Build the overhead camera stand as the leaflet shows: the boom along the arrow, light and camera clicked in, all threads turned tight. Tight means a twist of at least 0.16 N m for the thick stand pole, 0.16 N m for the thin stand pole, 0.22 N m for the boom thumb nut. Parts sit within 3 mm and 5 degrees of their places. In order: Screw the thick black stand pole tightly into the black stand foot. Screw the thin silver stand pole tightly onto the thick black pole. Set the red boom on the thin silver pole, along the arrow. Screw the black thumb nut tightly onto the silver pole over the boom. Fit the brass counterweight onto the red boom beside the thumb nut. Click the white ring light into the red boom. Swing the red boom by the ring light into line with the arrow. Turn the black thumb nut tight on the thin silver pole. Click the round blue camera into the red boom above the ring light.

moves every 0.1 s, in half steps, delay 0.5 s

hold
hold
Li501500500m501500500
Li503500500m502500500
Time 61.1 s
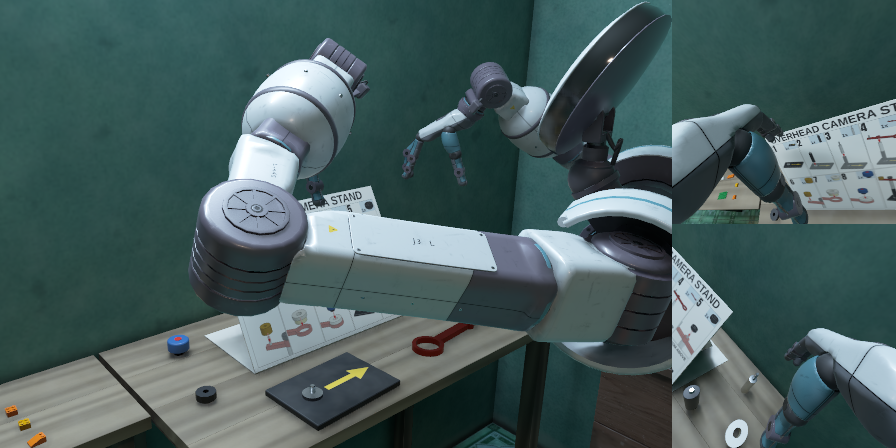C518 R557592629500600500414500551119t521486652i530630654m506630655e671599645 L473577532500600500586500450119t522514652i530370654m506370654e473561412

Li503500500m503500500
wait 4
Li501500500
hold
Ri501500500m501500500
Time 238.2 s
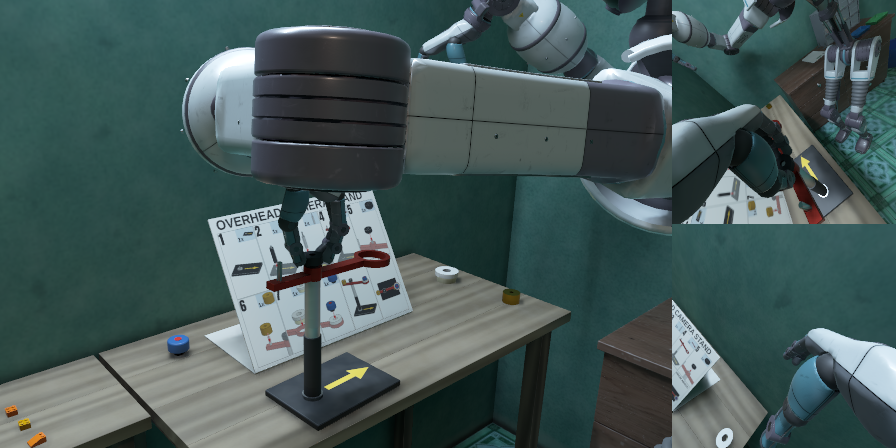C518 R557542630500600500414500551119t521486652i534630654m509630655e673548642 L487589486500600501413500451026t521466653i534422654m509419654e496518370

L500500498496590500500t500501500i500499500m500499500
L500498498498548502500
L500500498498494502500i500498500m500499500
L500502498500440502500t499500500i500498500m500498500e508506470
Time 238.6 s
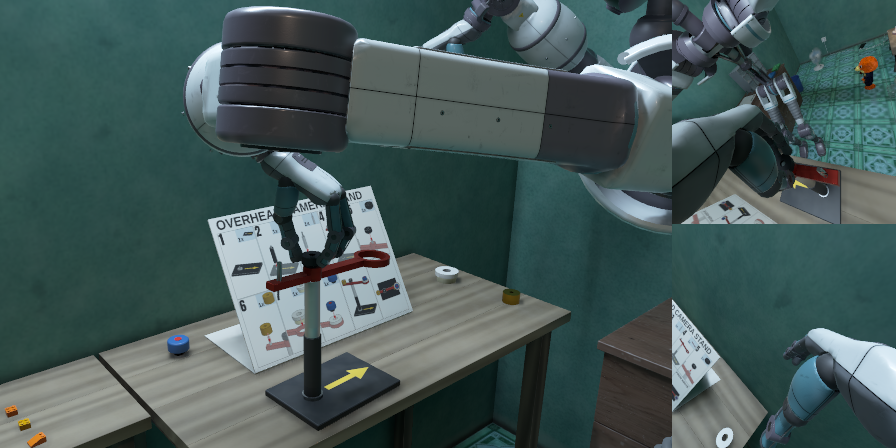C518 R557542630500600500414500551119t521486652i534630654m509630655e673548642 L487589486500600502404500526026t520466653i534422654m509419654e487515389

Re498498500 L500502500500406500500t500503500i500495500m500495500
L500500500502392500500t501508500i500491501m500492500
L500496500502388500500t501507500i500491501e534514408
L502502498502386500500t501504500
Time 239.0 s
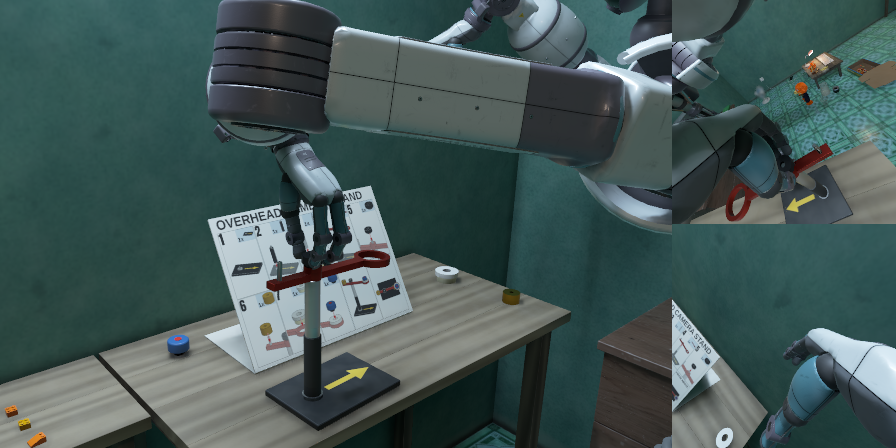C518 R557542630500600500414500551119t521486652i534630654m509630655e673548642 L487589486500600500428500569029t521469653i534421654m509418654e483513402

L500500500502388500500i500497500e550516392
L500498500504388500500
L500498500504392500500e560514398
L502498500504396500500t500499500
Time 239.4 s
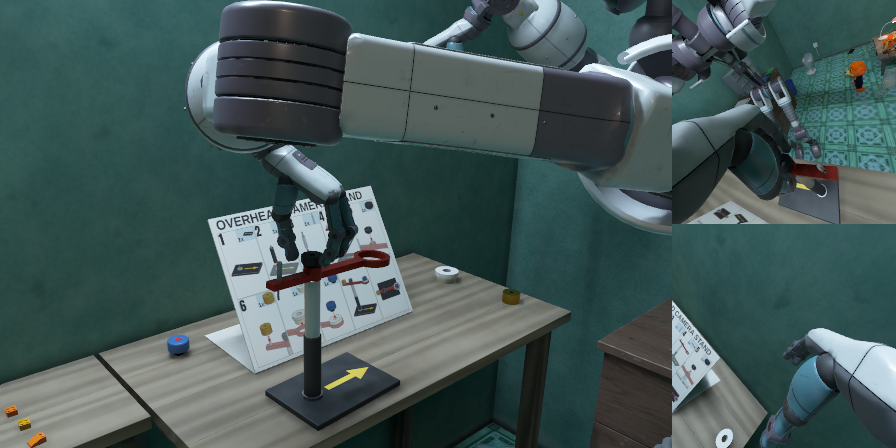C518 R557542630500600500414500551119t521486652i534630654m509630655e673548642 L487589486499600500401499513041t521474653i534414654m509411654e486514392

L502496502504404500500t500495500i500504500m500503500
L502500500504414500500t500494500i500505500m500505500e552516432
L500498500504422502500t500495500i500505500m500505500
L500498502504428502500t500495500i500505500m500505500
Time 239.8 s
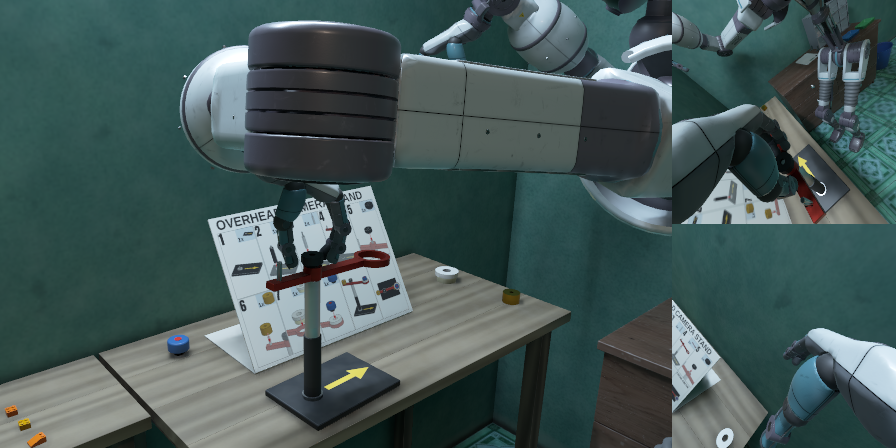C518 R557542630500600500414500551119t521486652i534630654m509630655e673548642 L487589486500600499420499439047t522476653i534409655m509409654e495518373

L502500502502434502500t500496500i500505500m500505500
L500498502502436502500t500496500i500506500m500505500
Re500500502 L500498500504448502500t500496500i500501500m500500499e516500482
L500498500504472500500t500499500i500499500m500499500
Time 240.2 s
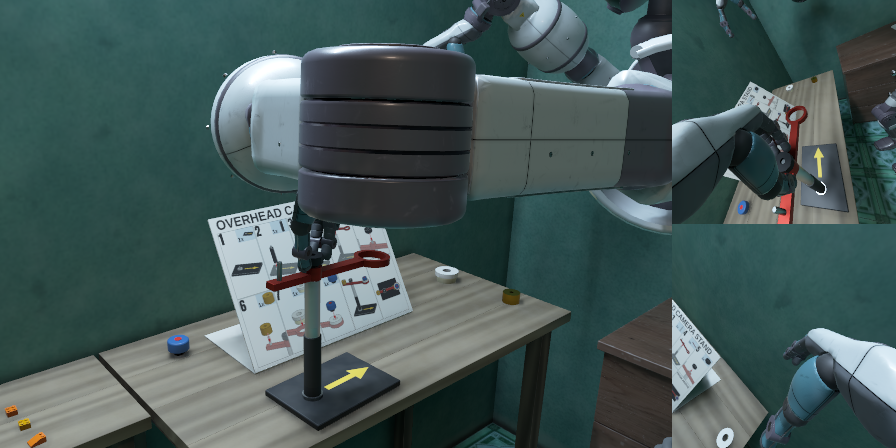C518 R557542629500600500414500551119t521486652i534630654m509630655e674548642 L487589486500600499473499404038t522471653i534413655m509413654e505520357

Lt500495499i499504499m500504499
Lt501490497i499508498m500508498
Lt501484496i499510498m499510497
L500500500500510500500t501485496
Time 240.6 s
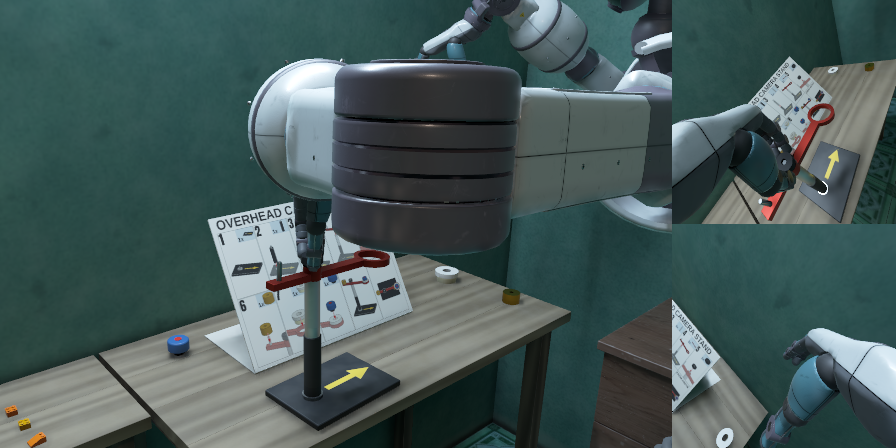C518 R557542630500600500414500551119t521486652i534630654m509630655e674547642 L487589486500600499518499402029t522467654i534418655m509417655e511522350

L500500498500532500500t501484496i499509498m499509497
L498500498500552500500
L498500498500564500500
L500500498498568500500
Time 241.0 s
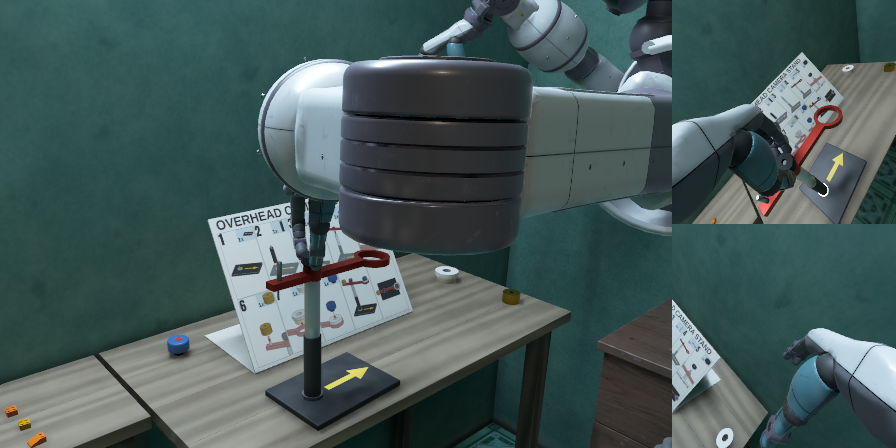C518 R557542629500600500414500551119t521486652i534630654m509630655e674547642 L487589486500600500525500403027t522465653i534419655m509418654e512522349

L498500498498572500500
L498500498498580498500e456482556
L498502496500588498500
L498502498498596498500e442478580
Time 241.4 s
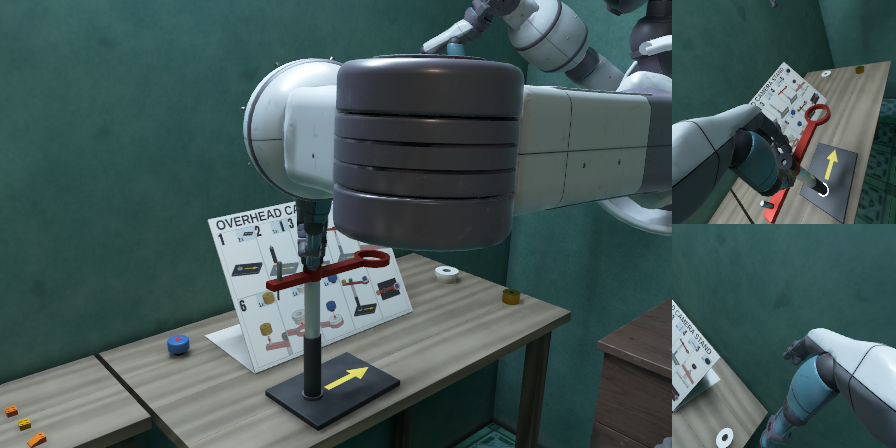C518 R557542630500600500414500551119t521486652i534630654m509630655e674547642 L487589486500600500500500400026t522465653i534419655m508418654e511522350

L496500496498604498500
L496500498498610500500e438480608
L496500498498612500500
L496500498496612500500e450478610
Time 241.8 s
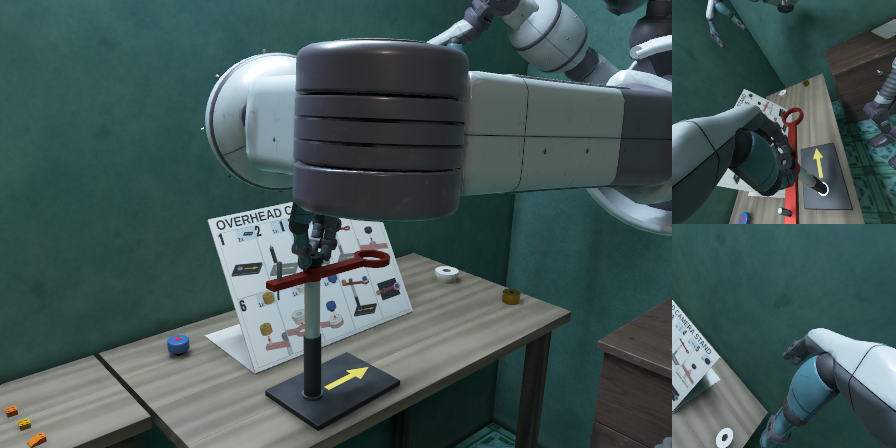C518 R557542630500600500414500551119t521486652i534630654m509630655e674547642 L487589486499600500450500414026t522464653i534419655m508418655e505520358

L496500498496610500500
L496500498496610502500t501492498i499505498m500506498e466484598
L496500498496612502500t500499500i500501500m500501500e474484584
L496500498496592502500t501500500i500499500m500499500
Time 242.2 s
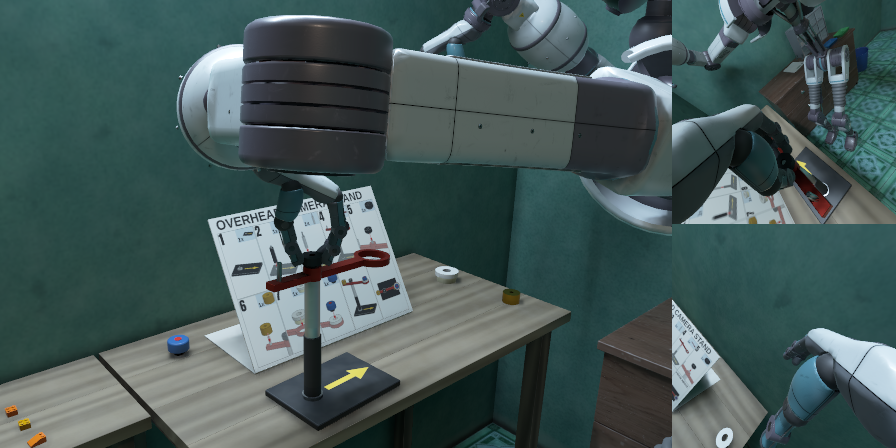C518 R557542630500600500414500551119t521486652i534630654m509630655e674547642 L486589486500600502405500470025t522464653i534419655m508417655e493517375

L496500498496550502500t501500500i500498500
L498500496498496500500t501500500m500499500e500496504
L500500498498442500500t500501500i500498500m500499500e508500472
L500500498500404502500t500505499i500495500m500496499
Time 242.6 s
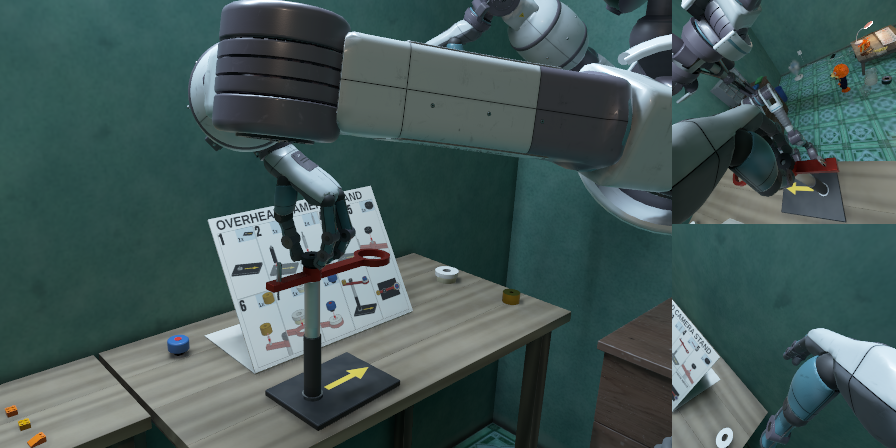C518 R557542630500600500414500551119t521486652i534630654m509630655e674547642 L486589486500600502411500545026t521464653i534420655m508417655e485514395

L502500498500390502500t500508500i500492500m501492499e524516422
L502500498502388500500t500508500i500493500m501491499e534512406
L502500500502388500500m501495500
L502498500502388500500i499498500m500501500e548516396
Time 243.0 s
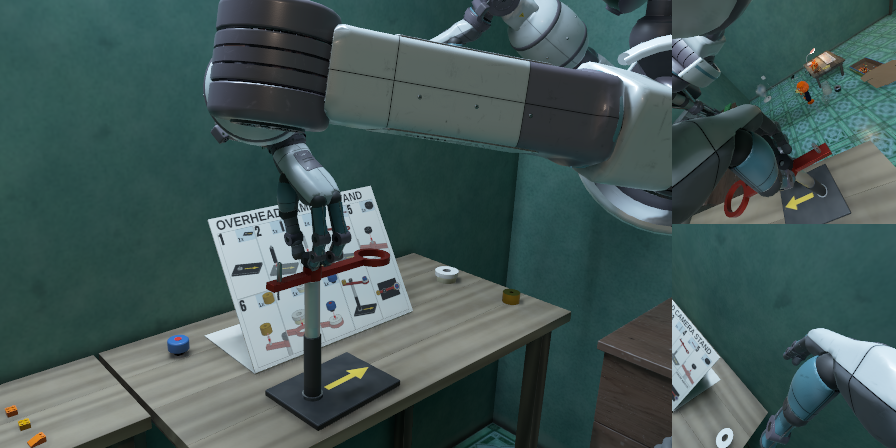C518 R557542630500600500414500551119t521486652i534630654m509630655e674547642 L486589486500600500424500565029t521466653i534418655m508415655e483512402

L502500500502388500500
L502498498504390500500m500503500e560516394
L502500498504396500500
L502498500504404500500t500497500i500504500m500502500e562516416
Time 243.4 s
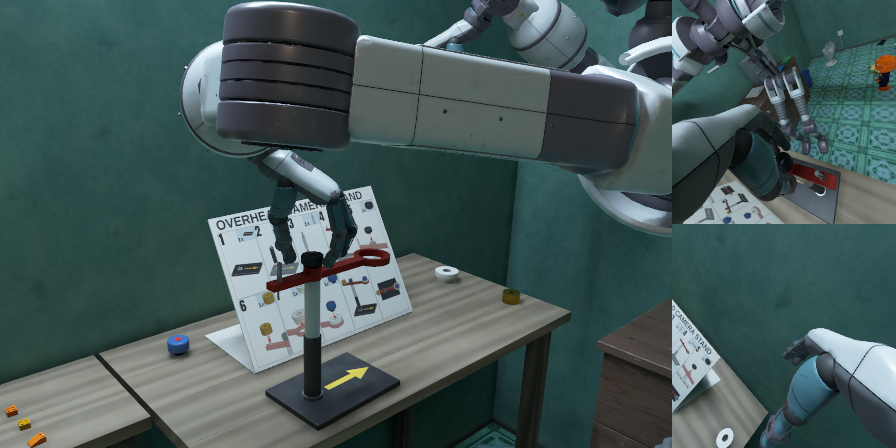C518 R557542629500600500414500551119t521486652i534630654m509630655e674548642 L486589486499600499400499495046t521473653i534410655m509406654e487514388

L502498502504412500500t500495500i500506500m500505500
L502498502504422500500i500506500
L502498502504428502500t500496500i500506500m500505500e540508456
L502498500502434502500t500497500i500506500m500505500
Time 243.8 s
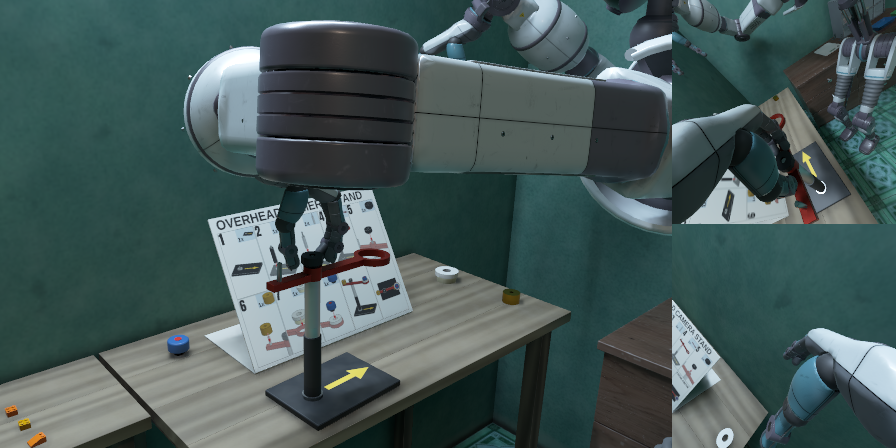C518 R557542629500600500414500551119t521486652i534630654m509630655e674547642 L486589486500600498432498427046t521475653i533408655m509408654e497518368

L502498502502436502500t500497500i500501500m500505500e520516476
L500500500502448500500t500496500m500505500
L498500500502472500500t500496500m500499500
Lt500501500i500502500m500501500
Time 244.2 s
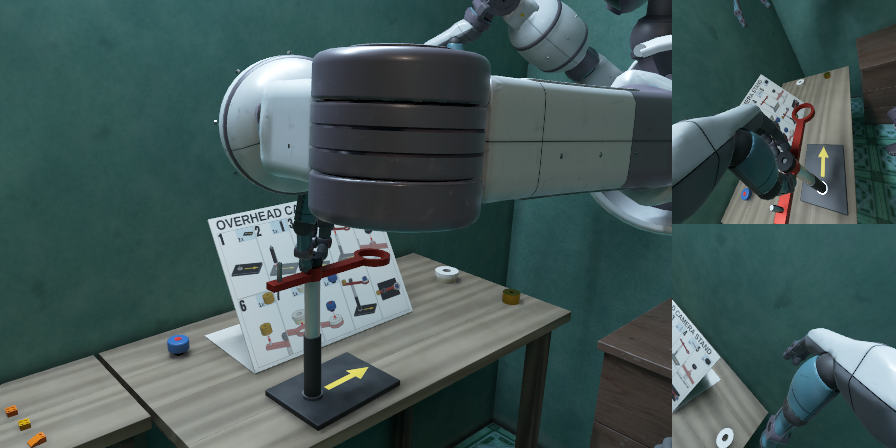C518 R557542629500600500414500551119t521486652i534630654m509630655e674547642 L486589486500600499485499401036t521470653i533414655m509413654e507520355

Lt500495499i500506499m500503499
Lt501490497i499508498m500506498
L500500500500512502500t501493499i499505499m500503499
L500500500500534500500t501492498i499505499m500503499
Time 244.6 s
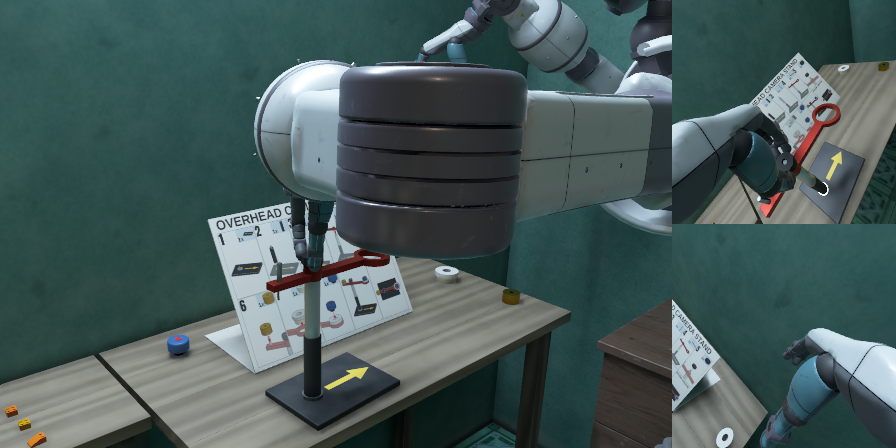C518 R557542630500600500414500551119t521486652i534630654m509630655e674547642 L487589486501600500525500403030t521467653i534416655m509418655e512523350

L498500500500552500500t500491498i499506499m500503499
L498500500500562498500t500489497i499507498m500504498
L498500500500566498500t500488497i499508498m500505498
L498500500500572498500t500487497i499509498m500506498e464488542
Re496504500 L498500500500580500500t501486496i499510497
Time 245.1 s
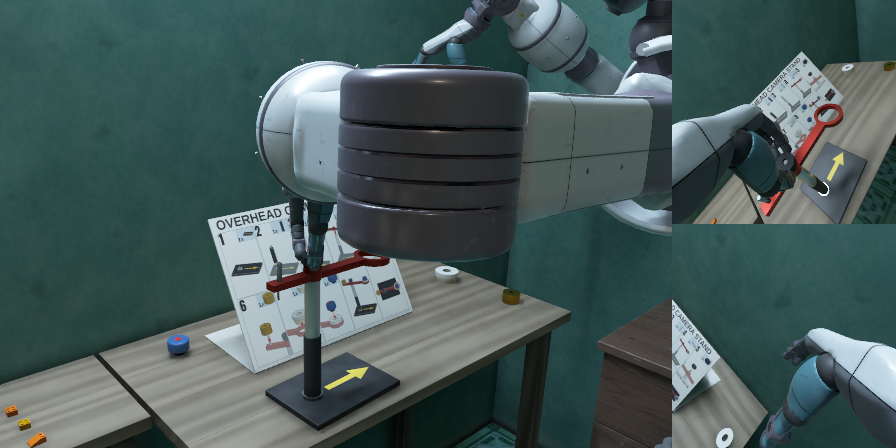C518 R557542630500600500414500551119t521486652i534630654m509630655e674547642 L486589486500600500523500403028t522466653i534417655m509419654e512523349

L498500500500588500500
L498500500498596500500t501487497e442484582
L498500500498604498500
L498500500496608500500e438480608
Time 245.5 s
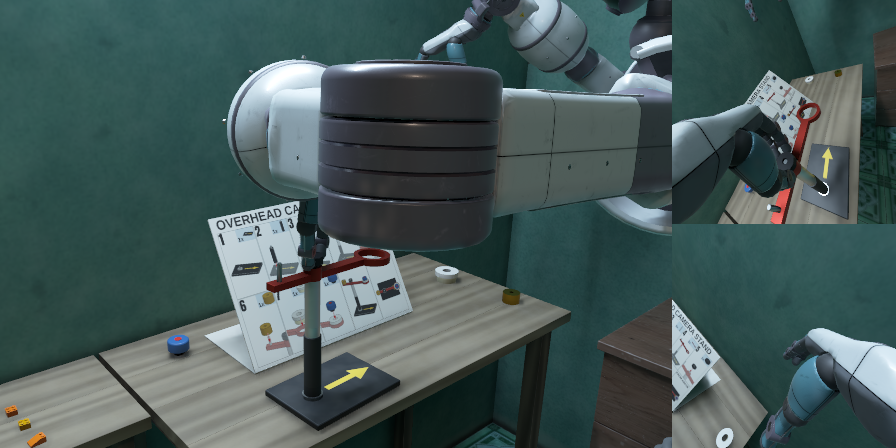C518 R557542630500600500414500551119t521486652i534630654m509630655e674547642 L486589486500600500482500402027t522465653i534417655m509419654e508522353

L498500500496610500500
L498500500496612500500e450482610
L498500498496612500500e460480600
L498498498496610502500t501493499i499505499m500504499
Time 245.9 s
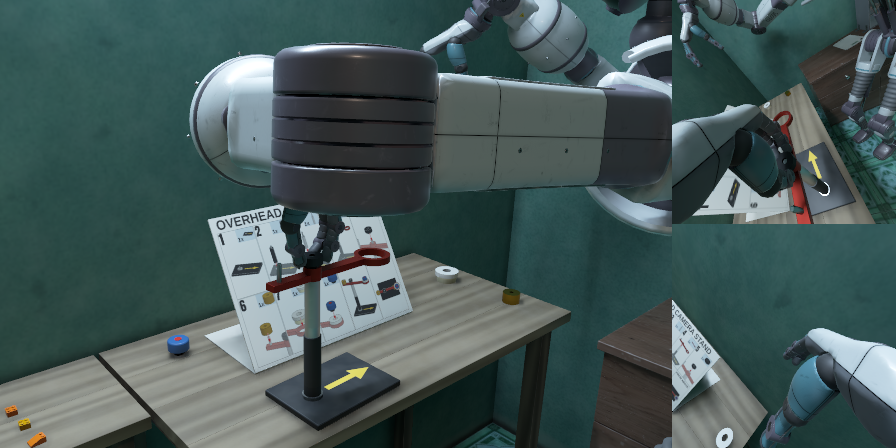C518 R557542630500600500414500551119t521486652i534630654m509630655e673548642 L486589486499600501429500429026t521464652i534417655m509419654e499520366

L498498498496610502500t501499500i500501500m500501500e474486584
L496500498496592502500t501500500i500499500m500499500
L496500498496550502500t501501500i500499500
L496500498498496502500i500499500e502492498
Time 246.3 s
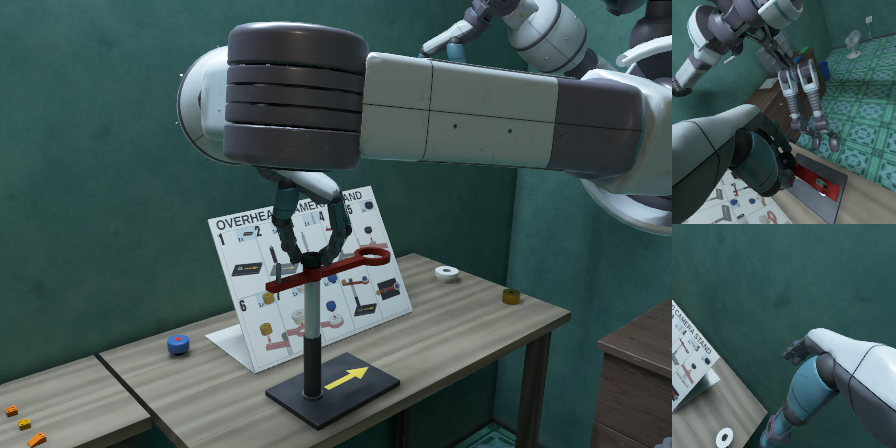C518 R557542630500600500414500551119t521486652i534630654m509630655e673548642 L486589487500600502400500499026t521464653i534417655m509419654e488518386

Re502496498 L498500496500440502500t501501500i500499500m500500499e510498468
L498500496500404502500t500504500i500495500m500496500
L500506494500390500500t500509500i499491499m500492499e524518420
L498500498500386500500t501509500i499494500
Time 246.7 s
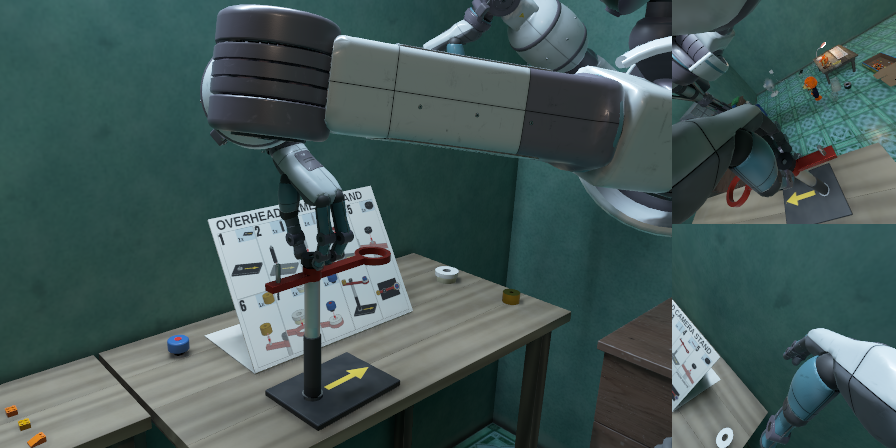C518 R557542630500600500414500551119t521486652i534630654m509630655e673549642 L487589487501600501426500567028t520465653i534416655m509417655e482515402

L500500498500386500500t501506500i499498500m500496500e542510398
L500498498502386500500i500501500
L502496498504386500500m500501500e558516390
L502502496504390500500m500501500
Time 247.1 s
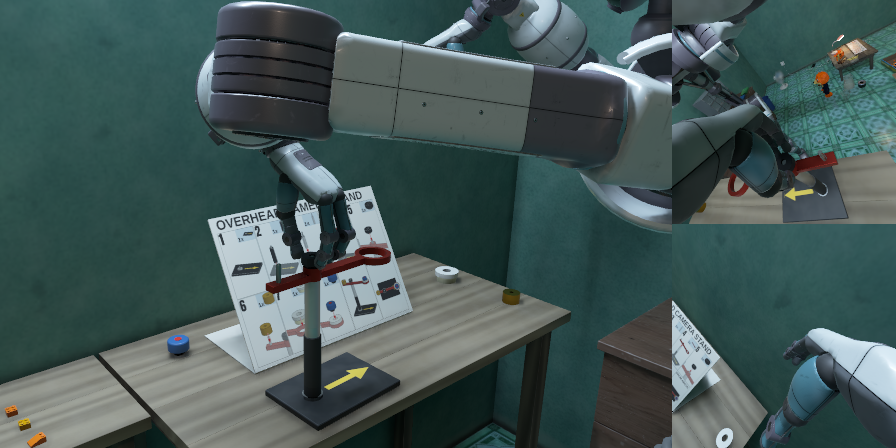C518 R557543629500600500414500551119t521486652i534630654m509630655e673548642 L487589487500600500410500543033t521467653i535414655m509415654e484515397

L500500498502396500500e562514402
L500498500502402500500t500497500i500503500m500503500
L502498502504412500500t500495500i500504500m500505500
L504500502504420500500i500504500e544512444
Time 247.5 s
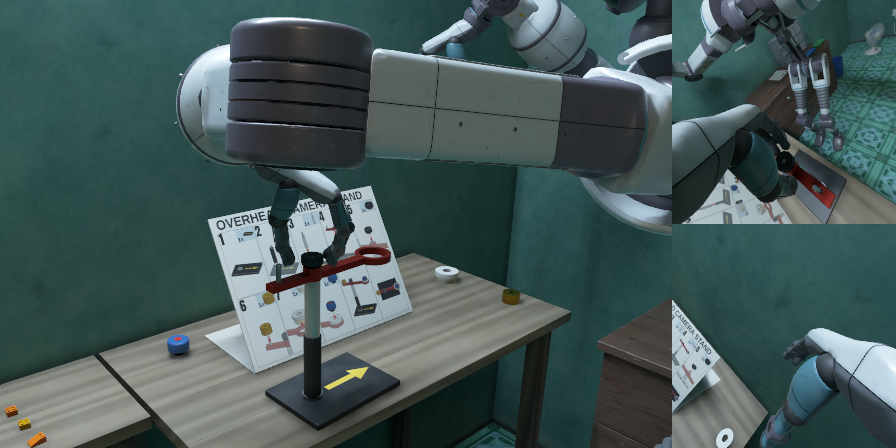C518 R557542630500600500414500551119t521486652i534630654m509630655e673548642 L486589486499600499406499466047t521475653i533408655m509408654e491517379

L502498502504428502500t500496500i500504500m500505500
L500496502502432502500t500497500i500504500m500505500
L502500500502436500500t500497500i500504500m500505500
L500498502502448502500t500496500i500499500m500505500
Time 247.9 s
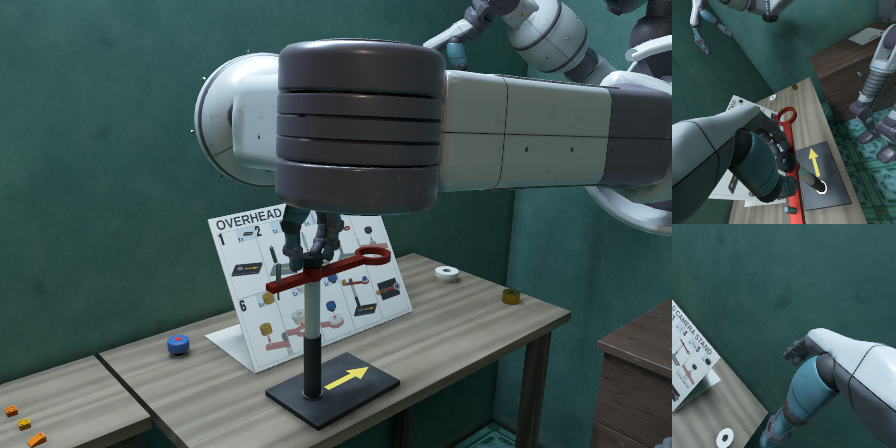C518 R557542629500600500414500551119t521486652i534630654m509630655e673548642 L486589486500600498453498412046t521475653i534409654m509409654e503520360

L500498502502472502500t500496500i500499500m500505500
Lt500496500m500505500
L500500500t500499500i500501500m500501500
Lt500494499i499503500m500502499
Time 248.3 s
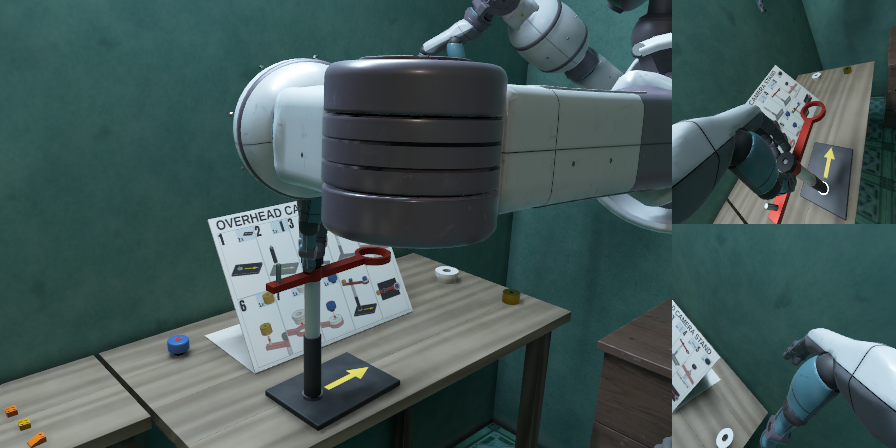C518 R557542629500600500414500551119t521486652i534630654m509630655e674548642 L486589486500600499502499400035t522470653i534415654m509416654e510522352

L500500500500510500500t501488497i499506499m500504498
Re498500500 L500500502500532500500t501485496i499506498m500506497e494492508
L498500504500552500500m500507497
L498500504500560498500t501485496i500507498m500508497
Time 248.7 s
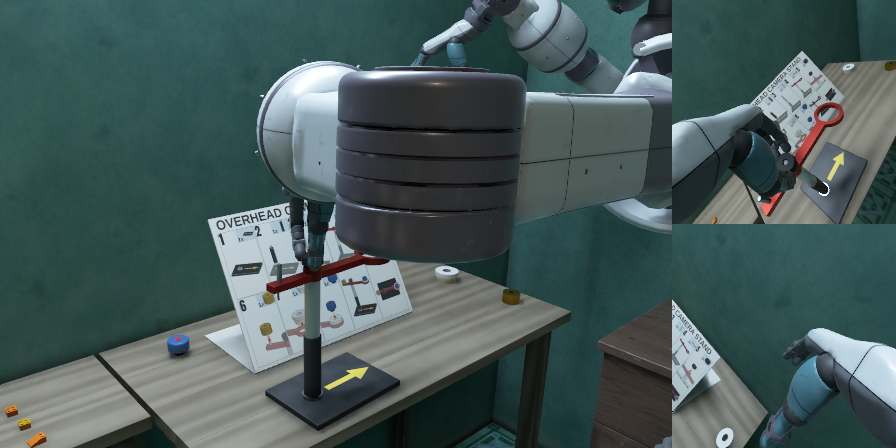C518 R557542629500600500414500551119t521486652i534630654m509630655e674548642 L486589486500600500526500403029t521467653i534415654m509421655e512523350

L500500506500564498500t500492498i500504499m500505498
L500500506500570498500t499499500i500501500m499500500e462488542
L500500506500560498500t499500500i499499500m500499500
L500500504500534498500t499500500m500498500
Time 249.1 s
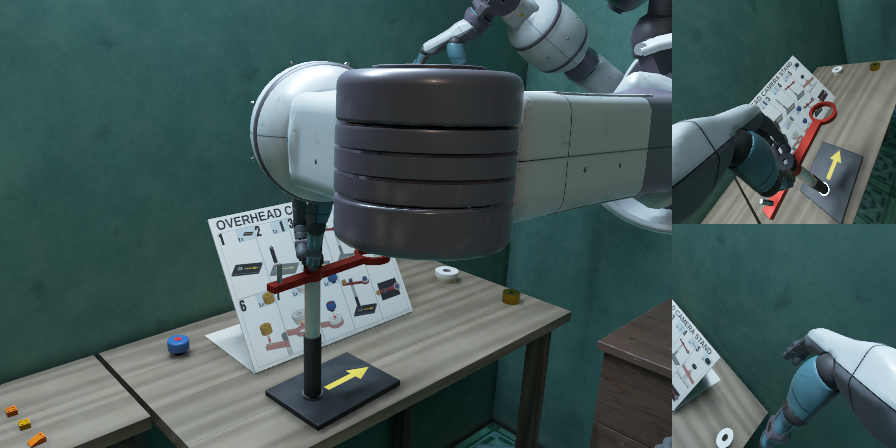C518 R557542629500600500414500551119t521486652i534630654m509630655e673548642 L486589486499600500511500401026t522465653i533417654m509421654e511523350

Lt500500499i500498500m500498500
Li500498500m500498500
L502500500500490500500t500503499i500495500m500495500
L504500500500472500500t499508500i500492500m500490500
